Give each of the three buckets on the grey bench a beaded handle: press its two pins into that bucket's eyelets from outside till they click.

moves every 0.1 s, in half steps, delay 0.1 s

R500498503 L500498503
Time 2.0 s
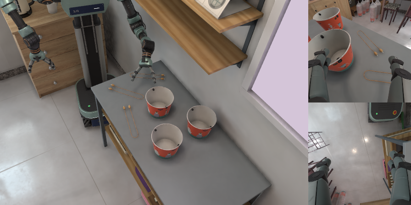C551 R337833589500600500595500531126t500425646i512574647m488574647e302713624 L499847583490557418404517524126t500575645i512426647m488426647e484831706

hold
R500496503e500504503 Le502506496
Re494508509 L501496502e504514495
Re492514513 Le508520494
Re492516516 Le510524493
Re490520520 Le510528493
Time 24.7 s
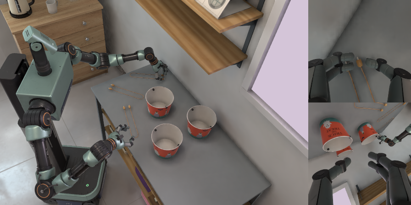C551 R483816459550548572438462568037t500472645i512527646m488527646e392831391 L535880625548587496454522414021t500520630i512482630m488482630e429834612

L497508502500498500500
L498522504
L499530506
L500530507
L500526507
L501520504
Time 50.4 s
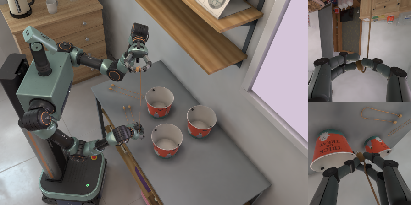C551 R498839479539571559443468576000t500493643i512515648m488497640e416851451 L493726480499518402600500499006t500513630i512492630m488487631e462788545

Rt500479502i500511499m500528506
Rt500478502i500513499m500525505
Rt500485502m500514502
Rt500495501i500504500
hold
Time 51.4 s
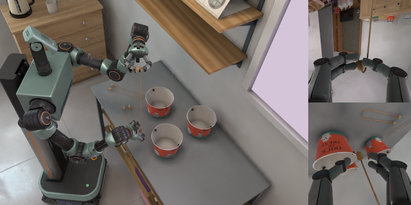C551 R496838477539571559443468576038t500472646i512527646m488527646e415851448 L493726480499517402600500499006t500513630i512492630m488487631e462788545

hold
hold
hold
hold
hold
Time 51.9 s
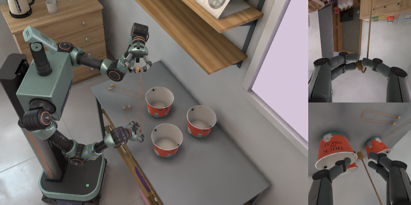C551 R495837476539571559443468576038t500472646i512527646m488527646e415851445 L493726480499517402600500499006t500513630i512492630m488487631e462788545

R498498501
hold
hold
hold
R498498501
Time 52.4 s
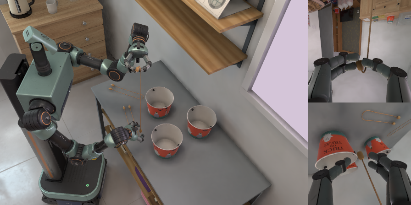C551 R496837476539571559443468576038t500472646i512527646m488527646e415851446 L493726480499518402600500499006t500513630i512492630m488487631e462788545

hold
hold
hold
hold
hold
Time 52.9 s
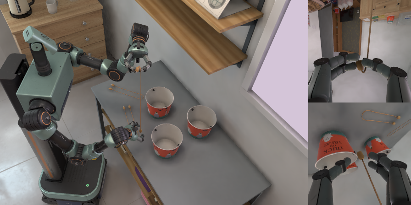C551 R496837476539571559443468576038t500472646i512527646m488527646e415851446 L493726480499518402600500499006t500513630i512492630m488487631e462788545

R498500504
R500502507498500501500
R504504512
R505504514
R504504512497500500500
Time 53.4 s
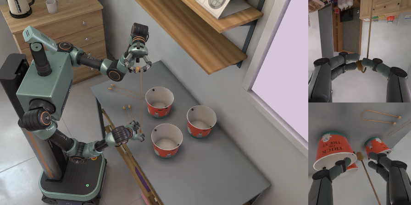C551 R497838478539571558444468576038t500472646i512527646m488527646e416851448 L493726480499518402600500499006t500513630i512492630m488487631e462788545

R503502508
hold
R498498501
hold
hold
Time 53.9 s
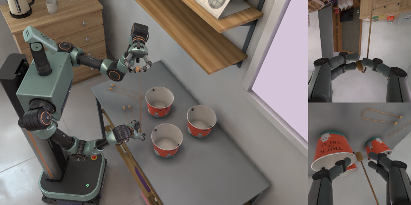C551 R497839479539572558443469577038t500472646i512527646m488527646e416850451 L493726480499518402600500499006t500513630i512492630m488487631e462788545

Rt500505500i500496500m500495500
hold
Rt500505500i500496500
Rt500505500i500496500m500495500
Rt500505500i500496500m500495500
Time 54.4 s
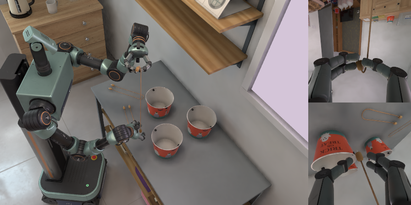C551 R497839479539572558443469577028t500477646i512523646m488522646e416850451 L493726480499518402600500499006t500513630i512492630m488487631e462788545

Rt500505500i500496500
Rt500505500i500496500m500495500
Rt500505500i500496500m500495500
Rt500505500i500496500m500495500
Rt500505500i500496500m500495500
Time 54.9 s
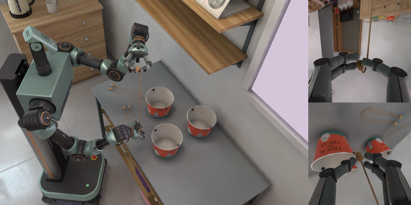C551 R497839479539572558443469577014t500485646i512518646m488515646e416850451 L493726480499518402600500499006t500513630i512492630m488487631e462788545

Ri500496500m500496500
Ri500496500m500497500
Rt500502499i500499500m500499500
Rt500505498i500497499m500498499
Rt500508496i500495498m500496498
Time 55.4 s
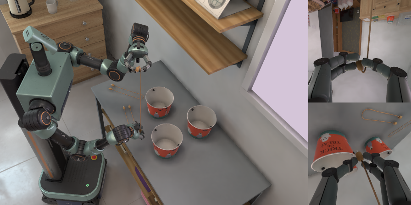C551 R497839479539572558443469577008t500488646i512515647m488511646e416850451 L493726480499518402600500499006t500513630i512492630m488487631e462788545

Ri500494497
Rt500507497i500492497m500495498
Rm500497499
Rt500506498
Ri500491497
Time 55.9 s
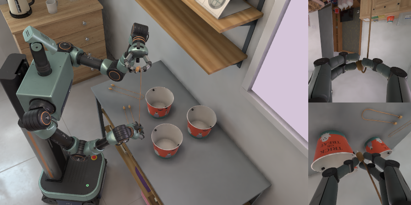C551 R497839479539572558443469577003t500491644i512516646m488506644e416850451 L493726480499518402600500499006t500513630i512492630m488487631e462788545

Rt500507498i500493498
hold
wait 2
Rt500507497i500491497m500499500
hold
hold
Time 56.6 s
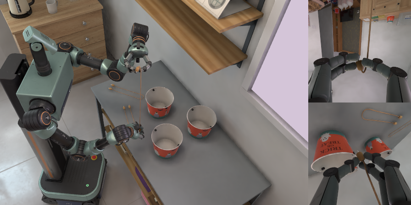C551 R497839479539572558443469577002t500492645i512517647m488505644e416850451 L493726480499518402600500499006t500513630i512492630m488487631e462788545

hold
Rt500514493i500485495m500494498
Rt500524485i500476490m500486493
Rt500530479i500470486m500481489
hold
Ri500469485
Rm500486492
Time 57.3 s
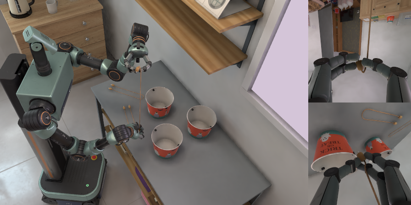C551 R497839479539572558443469577000t500495643i512518647m488499642e416850451 L493726480499518402600500499006t500513630i512492630m488487631e462788545

Rt500527482
hold
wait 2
R502478486505506504500 L507508522498498501500
R505454471513512508500 L516522548498496501500
R510424467525524516500 L525540569498494504500
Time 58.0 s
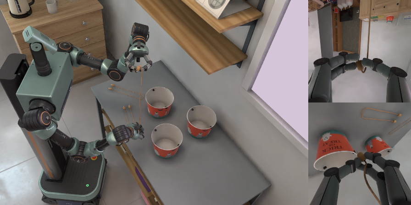C551 R498836477539571558447466577000t500495643i512518647m488498642e417850449 L494728484500517401600501500006t500513630i512492630m488487631e463789546

R511400469539534528500 L528556584500492507500
R512386479550540540500 L528568589503490508500
R508378491556542548500 L522576586504488509500
R506380505558540554500 L516582578507486512500
R505382514559538558500 L513588573511484514500
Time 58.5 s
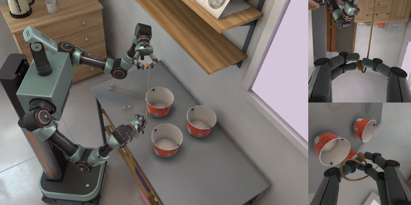C551 R501807471540557572491424565000t500495643i512518647m488498642e428838430 L502746506508519402599508510006t500513630i512492630m488487631e463804564

R503384520558534564500 L509596566514484515500
R501386527558530567500 L507600555516484515500
R501386534555526566500 L503602548518482517500
R499386538552520569500 L499604541519480518500
R496386548550516570500 L497608535519480518500
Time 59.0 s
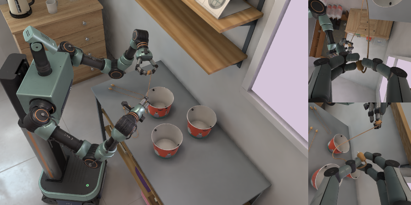C551 R502775479534537587556418513000t500496643i512518647m488498642e441823429 L505774522520535409594520529006t500513630i512492630m488487631e455820580

R494394555544512567500 L495608529519482518500
R491394562538508564500 L493612523520480520500
R489398568533504560500 L489612516519478518500
R485402576527500555500 L486614505519478518500
R483410583522498549500 L482612496518480517500
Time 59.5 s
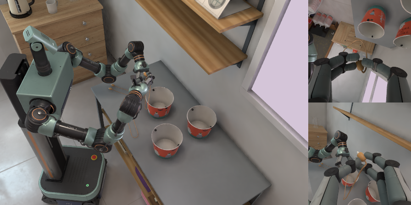C551 R501746496523521595593466485000t500496643i512518648m488498642e452807441 L504805529530554421581529550006t500513630i512492630m488487631e442836584

R478418590516498541500 L478610481516482515500
R475432589509498531500 L477598470514484515500
R477448575504500522500 L479572466510490513500
R482464556502500513500 L481546469506494508500t500498499
R490480530 L488524481504496505500t500499500m500501500
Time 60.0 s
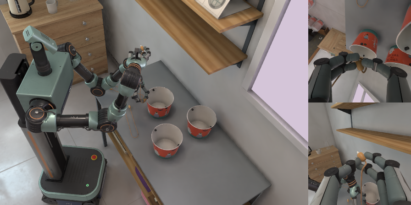C551 R495727519515517597599498485000t500496643i512518648m488498642e456791460 L499831523531567433569532564006t500513630i512492630m488487631e427850568

Lt500501500i500499500m500499500
R497498500500500500500 Lt500502500i500497500m500498500
Lt500504500i500496500m500496500
R496498498 Lt500506500i500493500m500494500
Lt500513501i500485501m500487500
